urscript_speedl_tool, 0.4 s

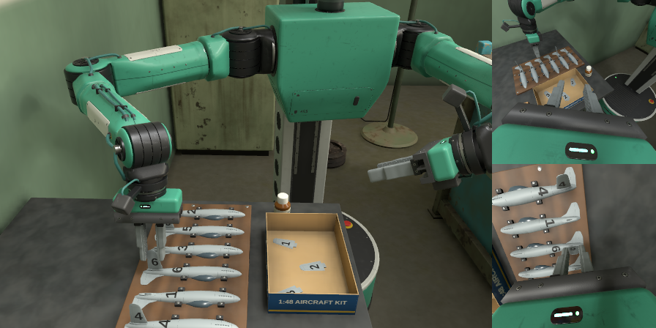R -172 530 577, -2 99 -16, -100 -1 1, 20. L 228 371 602, -76 50 42, 57 22 79, 39. Camera 589, 0 51 86, 100 0 0

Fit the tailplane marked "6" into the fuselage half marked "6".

speedl(in_tool([-0.001, 0.000, 0.007, 0.00, 0.00, 0.00]), a=5) # right
rq_move(212) # right
speedl(in_tool([0.000, 0.000, 0.000, 0.00, 0.00, 0.00]), a=5) # left
rq_move(165) # left
